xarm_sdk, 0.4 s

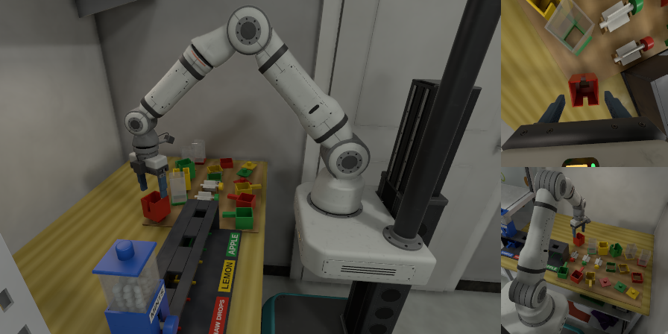R 623 9 123, -1 0 -100, -92 40 1, 75. Base. Camera 275 688 549, 6 -90 -43, -100 -8 2
arm.set_servo_cartesian([623.5, 8.8, 123.1, 179.6, -0.5, -113.5])
arm.set_gripper_position(580)
base.move(0.0, 0.0, 0.0)

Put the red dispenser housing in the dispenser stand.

arm.set_servo_cartesian([623.8, 8.8, 89.8, 179.8, -0.3, -113.1])
